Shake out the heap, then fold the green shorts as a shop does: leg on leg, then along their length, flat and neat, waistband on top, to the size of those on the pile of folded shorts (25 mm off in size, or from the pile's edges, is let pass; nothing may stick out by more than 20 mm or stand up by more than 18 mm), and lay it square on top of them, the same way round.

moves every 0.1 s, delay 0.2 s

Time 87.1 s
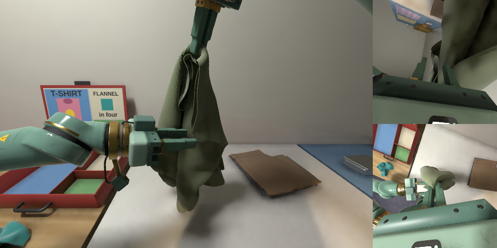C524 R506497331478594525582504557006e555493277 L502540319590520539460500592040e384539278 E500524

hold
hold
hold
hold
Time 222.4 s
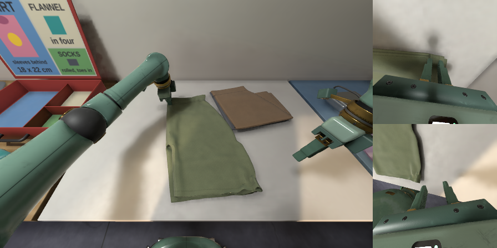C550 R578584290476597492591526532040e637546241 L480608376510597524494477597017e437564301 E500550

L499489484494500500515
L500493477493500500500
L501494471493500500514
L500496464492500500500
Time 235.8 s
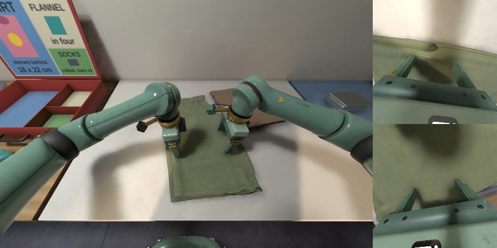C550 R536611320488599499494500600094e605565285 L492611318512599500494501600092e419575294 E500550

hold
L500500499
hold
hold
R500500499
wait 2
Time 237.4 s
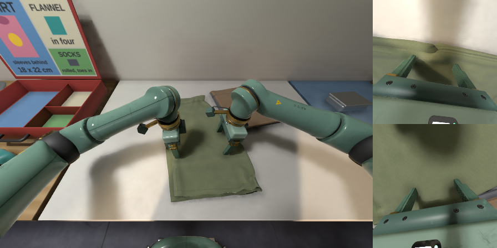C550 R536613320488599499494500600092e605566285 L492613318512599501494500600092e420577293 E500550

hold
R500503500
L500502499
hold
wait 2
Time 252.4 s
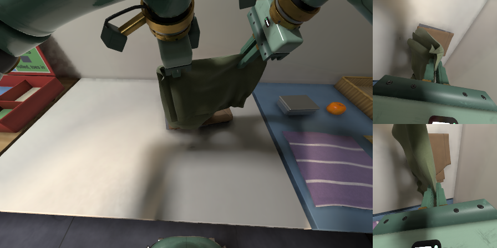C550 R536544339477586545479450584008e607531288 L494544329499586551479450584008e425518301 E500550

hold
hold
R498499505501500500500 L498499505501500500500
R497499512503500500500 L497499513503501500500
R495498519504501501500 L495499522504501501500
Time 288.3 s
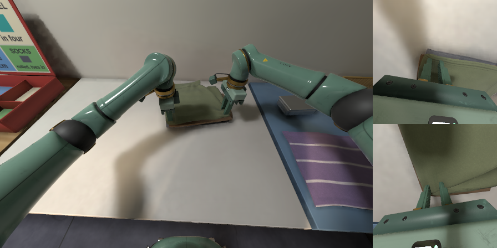C550 R543604354492600498484500599022e592549297 L483604345503600504484496599017e430571298 E500550

R500502498499500500497
R500502498499500500509
hold
hold
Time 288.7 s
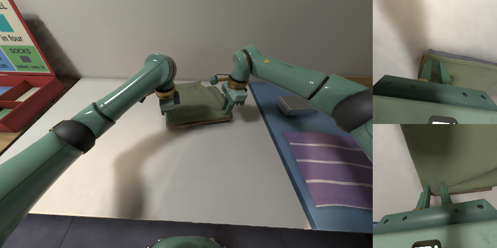C550 R543604353491600498484500599022e592550297 L483604344503600504484496599017e429572298 E500550

hold
R501493499500500500500 L500493498499500499500
R502484501502499502497 L498485499500500498500
R504478505505499504500 L492480503504500498500
R506477510507499505495 L486478508506500498500
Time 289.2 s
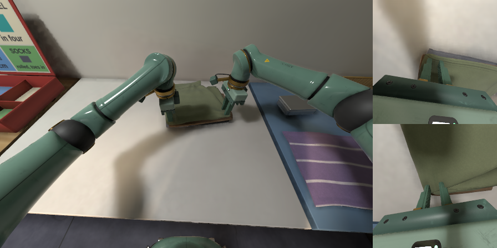C550 R544602353491600499484500599022e593548296 L483602344504600504484497599017e428570298 E500550

R509479519508499506500 L478481517507501499500
R512482528508499507500 L472485524509501499500
R510488530508499507500 L473490527509500499500e493507495
R508493529508500507500 L476494529509500499500
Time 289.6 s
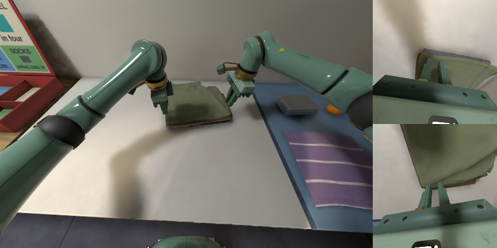C550 R547593360483598509483488598017e597546295 L476594350506599514485488598017e422568298 E500550

R506497527508500505500 L481498531508500499500
R505499526508499504500 L483499532508500500500
R503499526507499503500 L484500532508500501500
R502500525507500503500 L485500533508501500500
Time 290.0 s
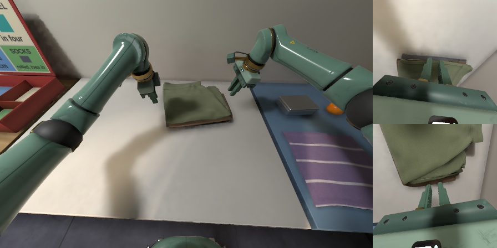C550 R550591372474594520484475596017e594547296 L466592363508596525484476596017e422570297 E500550

R501499525508500504500 L486500536508501500500
R500500525507499504500 L487501536508500500500
R498500520506499502500 L491501530507500500500
R497500514505500501500 L493501522506500500500
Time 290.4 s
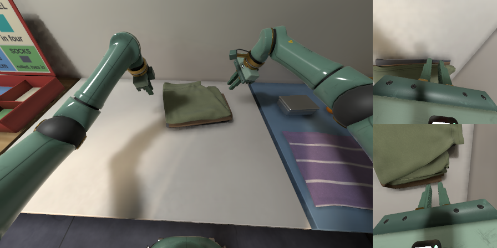C550 R552591384469590529485465592017e588548299 L459592378508593535485466593017e425567299 E500550

R499500507 L497500512
hold
R500499500
L500499499
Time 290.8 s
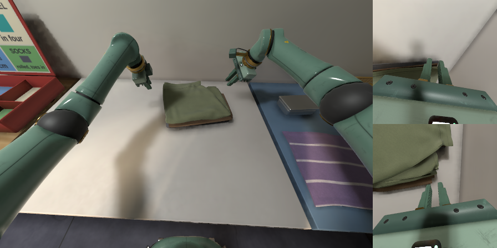C550 R551591389467588533485460590017e585548300 L456593386508591541485461591017e427565300 E500550

hold
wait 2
L501499499
hold
hold
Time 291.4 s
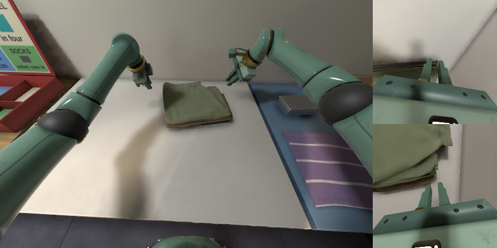C550 R551591389467588534485460590017e585548300 L457593386508591541485460591017e427565300 E500550

hold
R496500501501501499497 L506500502502500501497
R492502503501502497494 L512500506505499503494
R487504504501502494500 L519500511508498504500
R483504506502503492500 L523500514509498504500
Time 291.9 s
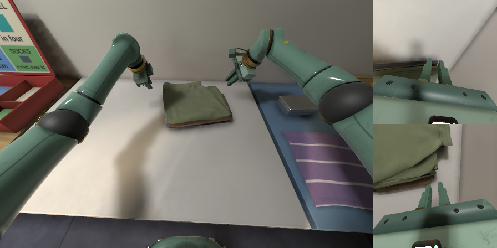C550 R550591390468588535485459590011e583548300 L458593387507590543486458590011e428565300 E500550

R483504507503504492500 L526499515510498505500
R483504506503504492497 L526499515510498505497
R486503505502503494500 L521499512509499504500
R490502504501502495500 L514499508507499503500
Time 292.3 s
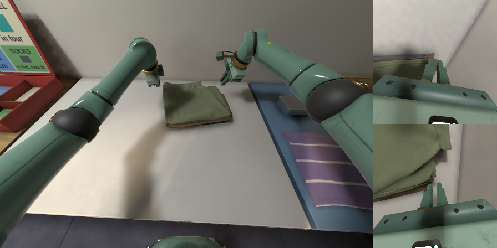C550 R543594392480590538485459590005e575547303 L469593393499584554486446583005e438564301 E500550

R494500501 L508499504
hold
hold
hold
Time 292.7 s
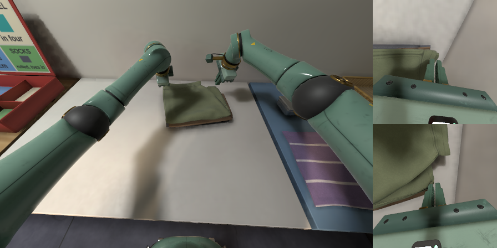C550 R539595394486591540485459590005e570546303 L474593396496579561487439579005e441563301 E500550

hold
hold
R500502500 L500501500
R500504501 L499504501
R499507502 L499507503
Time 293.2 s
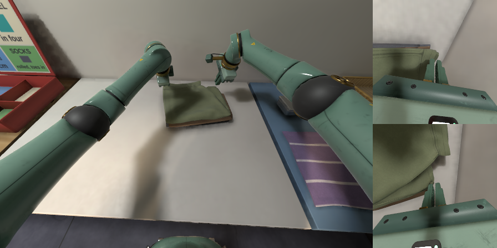C550 R539595394486591540485459590005e570546303 L474593396496579561487439578005e441563301 E500550

R499508503 L499509504
R499509503 L499509504
R499508503 L499509503
R499507502 L500507502
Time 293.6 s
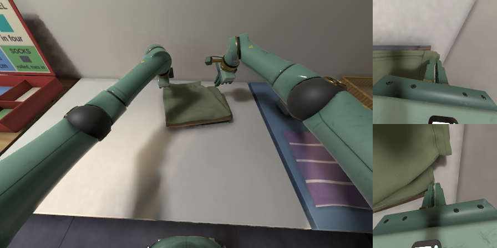C550 R539598395486591539485459590005e566548304 L474597398496579561487439579005e442563301 E500550

R499505501 L500505502
hold
R500500500
L500499499
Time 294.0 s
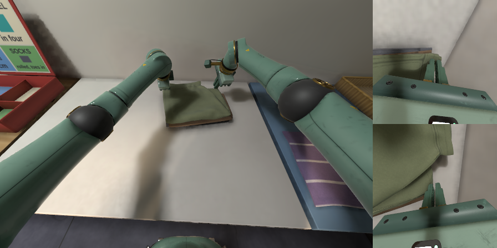C550 R539601396486591539485459590005e562548304 L474600399496580560487440579005e444563301 E500550

hold
hold
R500500499 L500500499
R500502499 L500502499
L500502500
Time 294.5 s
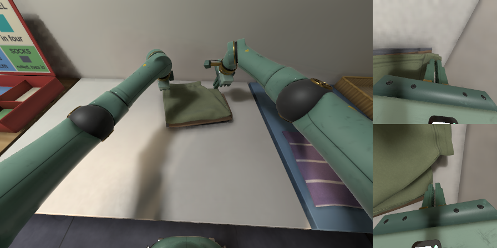C550 R539602396486591539485459590005e562548304 L474600399496579561487439579005e444563301 E500550

R500502500 L500502500
R500502500 L500502499
R500502499 L500502499
R500502499 L500502500
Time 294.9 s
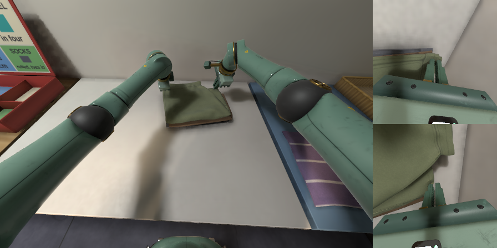C550 R539603396486591540485459590005e561549304 L474601399496579561487439579005e444564301 E500550

hold
R500502500 L500501500
hold
L500501500
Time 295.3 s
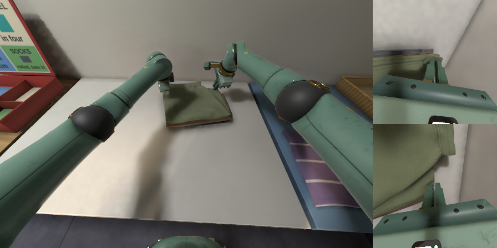C550 R539603396486591540485459590005e562549304 L474602399496579561487439578005e444564301 E500550

R501501500 L500502500
hold
R500502500
L500501500
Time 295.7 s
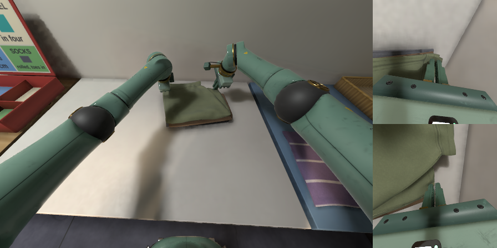C550 R539604396486591540485459590005e561549304 L474603399496579561487439578005e444564301 E500550

L500502500
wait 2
R501501500
hold
R501502500 L500502500
hold
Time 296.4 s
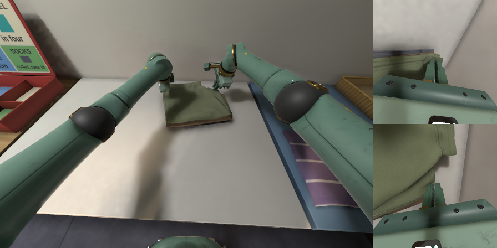C550 R539604396486591540485459590005e561549304 L474603399496579561487439578005e444564301 E500550

hold
R502502500 L500503499
R504502500 L500502498
R505502500 L500502497
R505502500 L500503497
R506502500 L500503497
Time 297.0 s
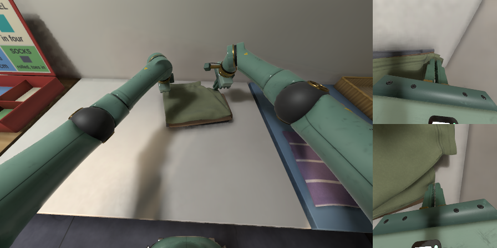C550 R539604396486591540485458590005e562550304 L474603399496579561487439578004e443565301 E500550

R506502500 L501502496
R505502500 L501502496
R505502500 L501503497
R505502500 L501502497
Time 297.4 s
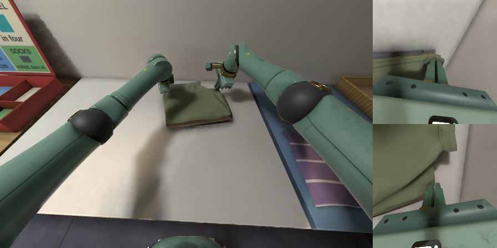C550 R541604396486591540485458590005e564550304 L474603398496579561487439578004e442566301 E500550

R505502500 L500502497
R504502501 L500503498
hold
hold
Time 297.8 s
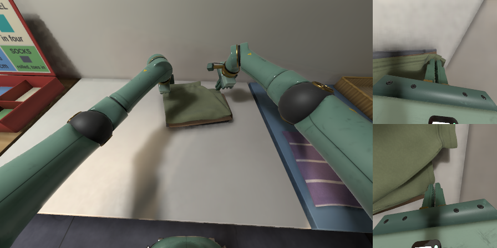C550 R542604396486591540485458590005e564550304 L474603397496579561487439578004e442567300 E500550

hold
R502496500 L500497499
R502491500501501499500 L500492499
R501484499501501500500 L500486500
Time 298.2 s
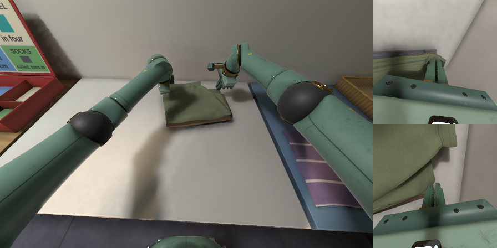C550 R542604396486591539485459590005e564549304 L474603397496579561487439578004e442567301 E500550

R502480498501500502500 L499483499
R504480496500498504500 L497483497
R508483493499497506500 L496485496
R512485490498496507500 L495487494
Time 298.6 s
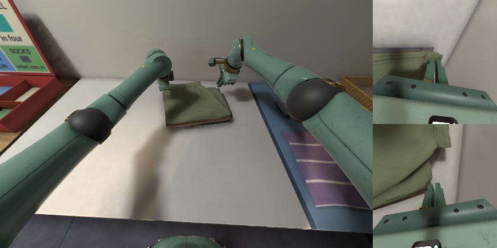C550 R544597396485590541486457589005e571547303 L474597397496579561487439578005e441565301 E500550

R515487487498496508500 L494489492
R514490487499497506500 L493493492
R512494490499498504500 L495496494
R507498494499499503500 L497498497
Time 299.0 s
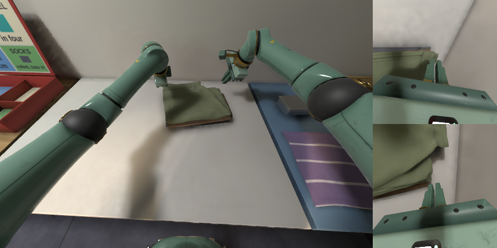C550 R549591392473589538486458589005e583547300 L471592394496579561487439578005e436566300 E500550

hold
L500500499
hold
R499499499 L500500498500500500503
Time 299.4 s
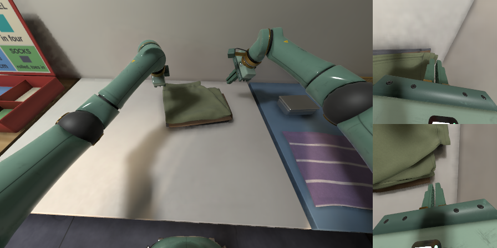C550 R551590390470588537486458590005e586547299 L470591393496579561487439578005e436567300 E500550

R497500494499500499500 L502500491498500500500
R495500487498500498504 L503500481495500499503
R491500479496501497500 L505500471491500498500
R487500474494501497500 L507501464489500498503
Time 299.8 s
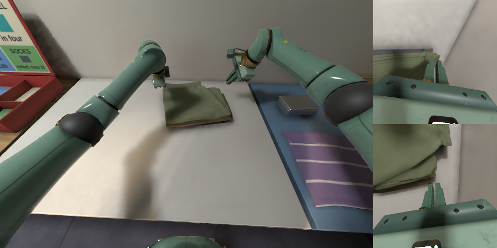C550 R550590387471589536485459590009e588547299 L471592389496581558487442580008e435568299 E500550

R485501472493501497500 L508501462488500499500
R484501472493500497504 L508502462487500499500
R483500473493500496500 L509502463486500498500
R482500473493501496500 L509502464486500498503e504504499
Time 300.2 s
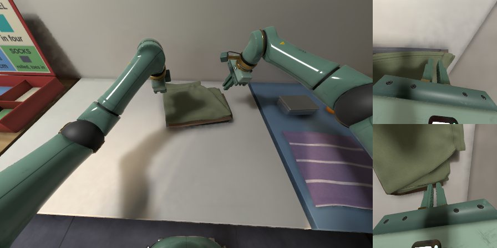C550 R544591376476593528485468594013e591546297 L474592373499590543486457589011e435573297 E500550

R480501471492501496500 L509502466487500499500e499499500
R478503471491501496503 L510503467487500499500e491492503
R476506471491500495500 L511505467487500499500e485485505
R475509471491500495500 L510509468486500499503e484483506
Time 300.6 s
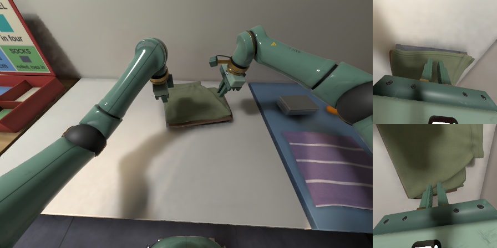C550 R535592364482597517485480597016e590545298 L478593358501597526485475595014e434574297 E500550

R478512475491500495500 L508512473487499499500e487485505
R482516481492500495500 L506514479488499499500e492490503
R489517489494500497500 L503515487491500499500e497499500
R495516494496500498500 L501514492494500499500
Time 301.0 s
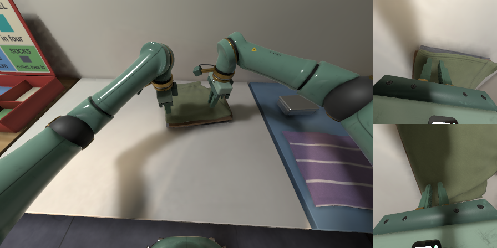C550 R525597354490599505484494598016e583545301 L482598347502600508484492598017e429568299 E500550

R498510497498500499500 L501509496
R499503499
hold
L500500499
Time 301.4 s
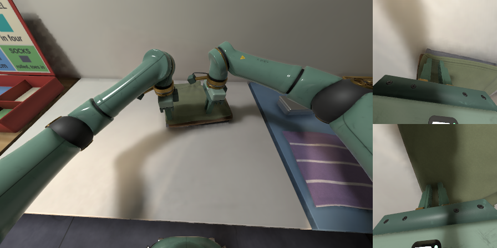C550 R524602352492600501484498599016e580547301 L482602345503600503484497599017e429569299 E500550

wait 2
L500500499
R500501499 L500501499
R500502499 L500502499
R500502500 L500502500
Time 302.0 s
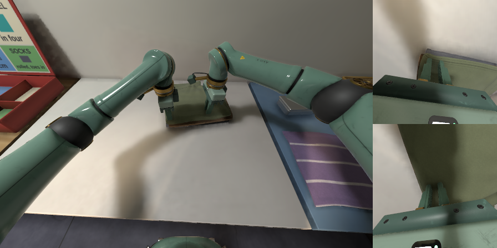C550 R524602352492600501484498599016e580547301 L482603345503600503484497599017e429569298 E500550

R500502500 L500502500
R499502499
R499502499 L500501499
R500502499 L500501499
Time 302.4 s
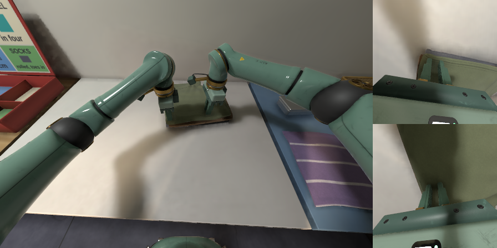C550 R524603352492600501484498599016e580547301 L482604345503600503484497599017e429570298 E500550

hold
R500501500 L500501499
L500502499
hold
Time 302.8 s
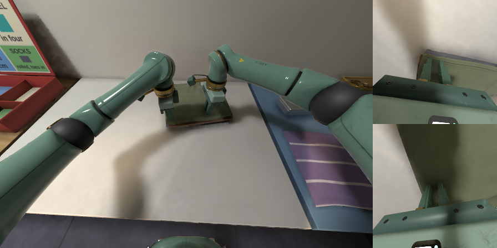C550 R524604352492600501484498599015e580548301 L482604345503600503484497599017e429570298 E500550

R500502499
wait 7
L501502497
L501502496
L501501496
L502502496
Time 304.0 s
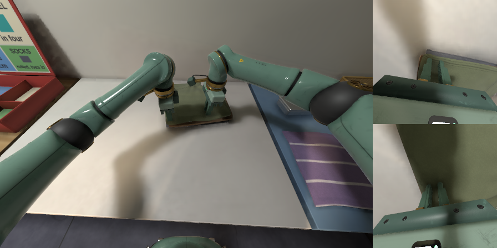C550 R524604352492600501484498599015e580548301 L483604345503600504484497599017e428570298 E500550

L502502496
L501501496
L501502496
L501502496
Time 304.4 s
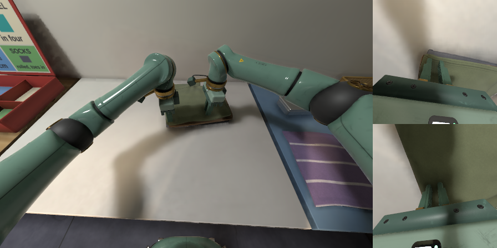C550 R524604352492600501484498599015e580548301 L483604344503600504484497599017e428570298 E500550

L501502496
hold
hold
L501502498
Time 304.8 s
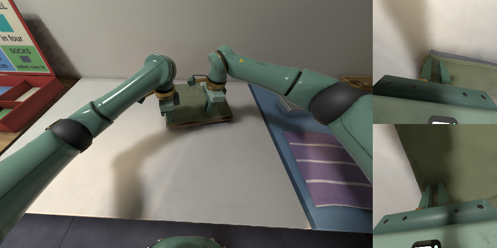C550 R524604352492600501484498599015e580548301 L483604343503600504484497599017e428571298 E500550

hold
L501501498
R500497499 L500496498
R500491499500500500506 L500491498500500500504
R500485500500500501500 L500485499501501500500
R501480499501500502516 L500480500502501499516
R503479498504500504500 L500478498504500498500
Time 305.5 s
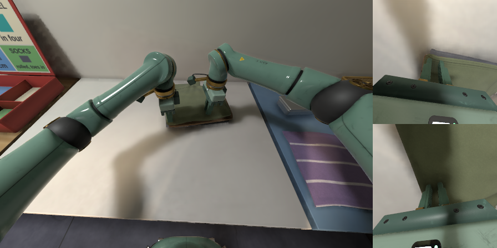C550 R524601352492600501484498599021e581546301 L483601342503600504484496599021e427568299 E500550

R505480496506500506516 L500480495506500498516
R508482493506499506500 L500482492507500499500
R510483491507499506516 L499483490508501499516
R513484489507499506500 L499483487508501498500e488498497
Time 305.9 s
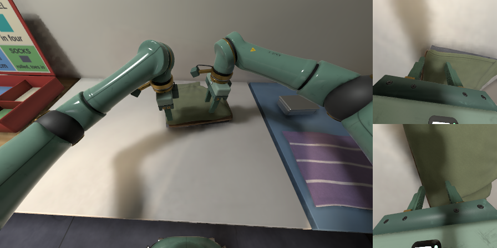C550 R525593351485599507484490598053e589544299 L483593341505599511484490598053e423564299 E500550

R514485486506500506508 L499485484507500498508e489499497
R513488488505500505500 L499489486505500499500
R510492491503499504500 L499493489503501499500
R505497495 L499496494
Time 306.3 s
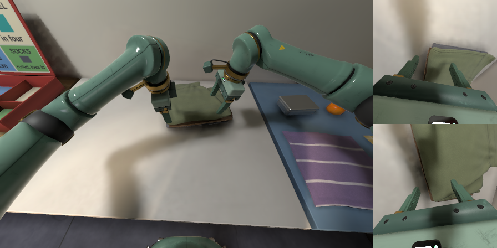C550 R531586346476596518485478596077e602545292 L483586336508597523484478596077e418563299 E500550

R501499498 L500499498500500500500
R500500499500500500500
hold
hold
